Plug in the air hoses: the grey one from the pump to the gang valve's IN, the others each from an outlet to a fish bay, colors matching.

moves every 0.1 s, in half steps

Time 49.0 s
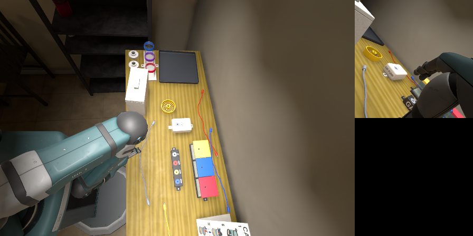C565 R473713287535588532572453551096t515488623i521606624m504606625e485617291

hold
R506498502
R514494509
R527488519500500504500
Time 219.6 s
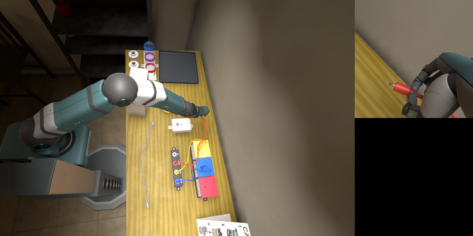C565 R568720350511599504595488527000t518536606i520553607m506545562e476609319

R468462491476472489500
R468464491476472489500
R468464491475472491500
R468464491475474491500
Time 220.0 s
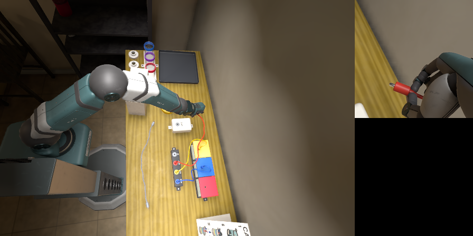C565 R562712348520597489586487549000t518536606i520553607m506545562e470600318

R469464490475474491500
R469464490476474489500
R468462491476474489500
R468464491475474491500
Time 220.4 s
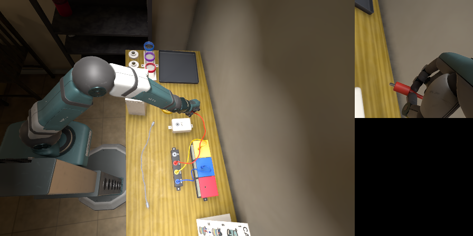C565 R555703345531592478574491567000t518536606i520553607m506545562e463592316

R469464490475474491500
R469464490475474488500
R467464489475474488500
R467464489475474488500
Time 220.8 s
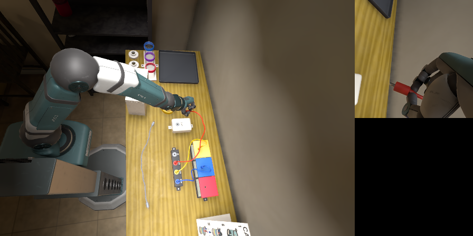C565 R549695343545584469558499581000t518536606i520553607m506545562e455585314

R469464490475474488500
R469466490476476489500
R471470491478478490500
R475472491480480491500
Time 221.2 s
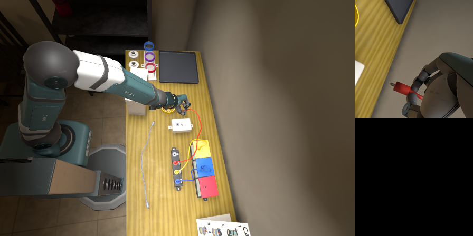C565 R543688340558573464543510590000t518536606i520553607m506545562e446579312

R483480493485486494500
R491488495492492498500
R497496498
hold
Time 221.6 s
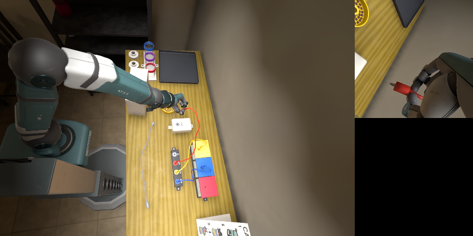C565 R541684339563569463537516592000t518536606i520553607m506545562e443577311

R500500500500500500500
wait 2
B495500500
B486500500
B476500500
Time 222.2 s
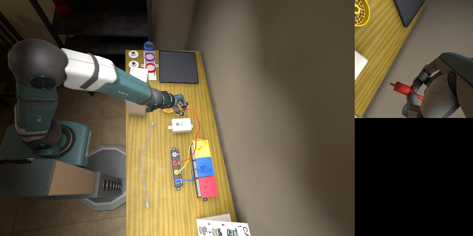C565 R541685338563569463537516592000t518536606i520553607m506545562e443577309

B467500500
B458500500
B450500500
B444500500
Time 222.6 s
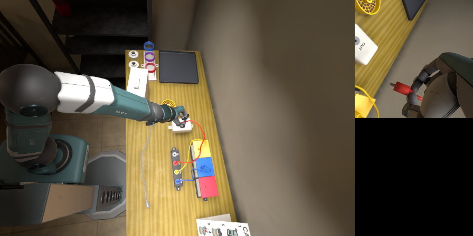C565 R541685320563569463537516592000t518536606i520553607m506545562e443577291

B439500500
B434500500
B432500500
B431500500
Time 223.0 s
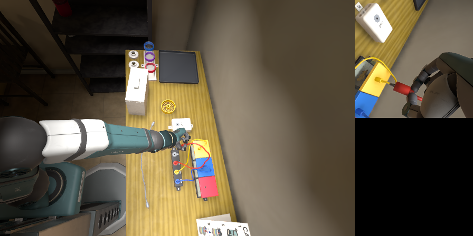C565 R542684292563569463537516592000t518536606i520553607m506545562e444577264

B431500499
B432500499
B436500500
R500500500 B441500500
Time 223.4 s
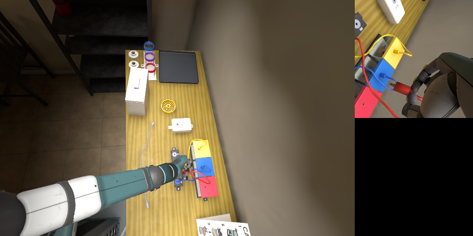C565 R542684263562569463537516592000t518536606i520553607m506545562e444577235

B447500500
B453500500
B461500500
B470500500
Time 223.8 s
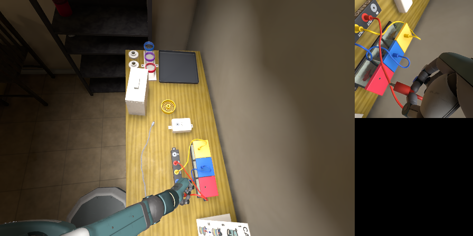C565 R543684242562569463537516592000t518536606i520553607m506545562e445577214

B480500500
B490500500
hold
hold
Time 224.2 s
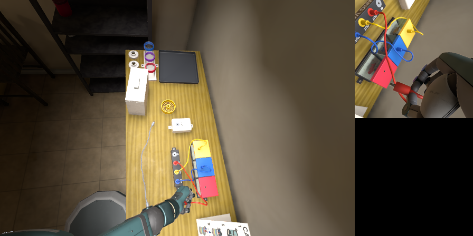C565 R543684236562569463537516592000t518536606i520553607m506545562e445577208

hold
hold
hold
hold
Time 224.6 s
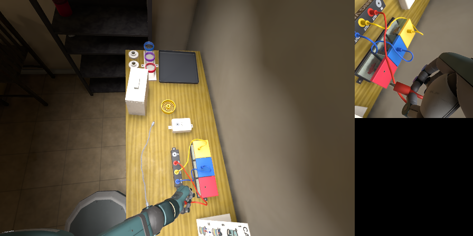C565 R543684237562569463537516592000t518536606i520553607m506545562e445577209

R507506504
R514512508502502501500
R527524513
R539536520504502500500
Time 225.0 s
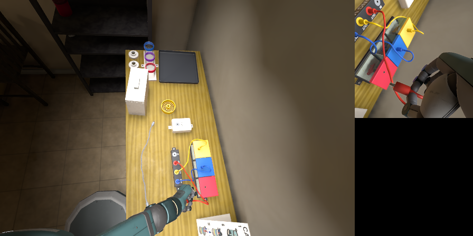C565 R546687238562570463537515592000t518536606i520553607m506545562e449579210

R551546528506504501500
R558552532506504501500
R554548530506504501500t501510495i501491495
R545540525t501511494i501489494
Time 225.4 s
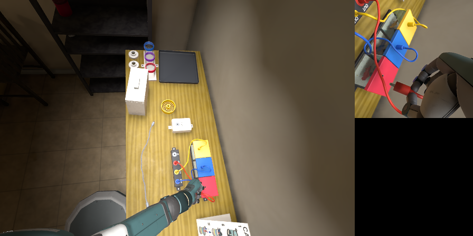C565 R557698244560572465540512591000t518536606i520553607m506545562e461589215

R531528518504502500500t502513493i502488493
R516518511t501513493
R506508506t501511494i501490494
Rt501508496i502493496
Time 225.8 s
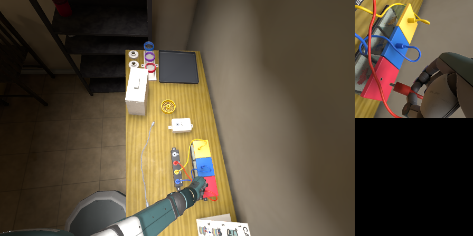C565 R562702246559573465541510591000t518536606i519553607m506545562e466594217

hold
hold
hold
hold
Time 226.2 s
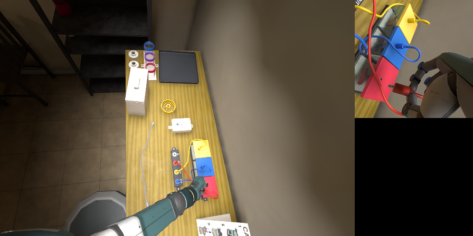C565 R562702247559573465541510591000t518536606i523552607m506545562e466594217

hold
R503500502499500497500
R509502505501498494500
R515506506502498485500
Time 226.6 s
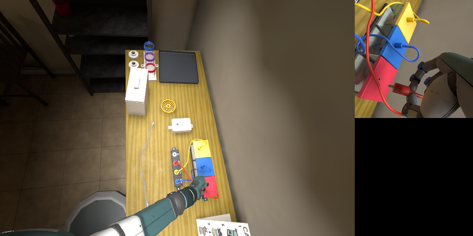C565 R564702247562571466541508591000t518536606i523552607m506545562e466594217

R523510508503496479500
R530514512502494471500
R533516514502494467500
R533518514502494467500t501509495i498492495
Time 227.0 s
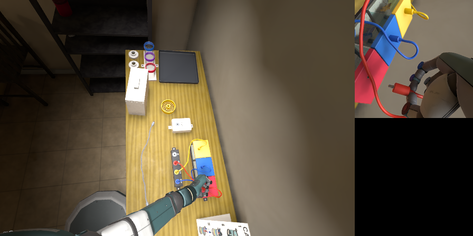C565 R571705250577557470538498593000t518536606i523552607m506545562e471601219

R530520512502496467500t501511494i499491494
R523528508504498472500t501513493i499489493
R513534505502498480500t501514492i500487492
R505530503502498488500t502516491i503486491
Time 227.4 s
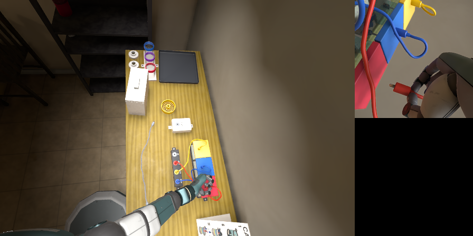C565 R575710251586543472535490593000t517537606i519553607m506545562e477611222

R499524502t502512493i502489493
R497514501502500497500t501508496i501492496
hold
R500500500
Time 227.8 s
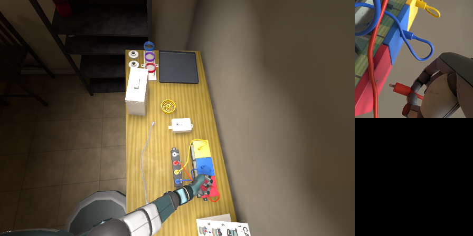C565 R575713252587541473535488593000t517536606i519553608m506545562e479615222

hold
R500500500
R500508500498500499500
R498516499497500496500
R498522499500500496500
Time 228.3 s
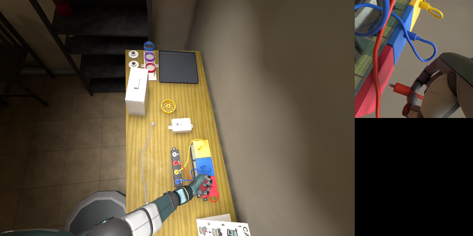C565 R575715251588539473534488593000t517536606i519553608m506545562e480616223

R498522499500500496500
R498516499
R497512501
R499510502
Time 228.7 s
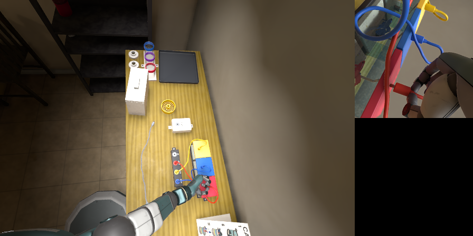C565 R575718251588538473534488593000t517536606i519553608m506545562e481620223

R500510500
R500510500t502511495i502491495
R498510499t502512493i502489493
Rt502514492i503487492
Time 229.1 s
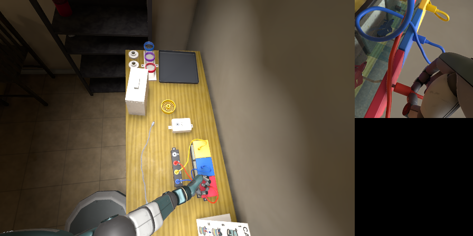C565 R575719251588538473534488593000t517537606i519553608m506545562e482621223

Rt502516491i503486491
Rt503517490i503485490
Rt503518489i504484489
hold
R498512499
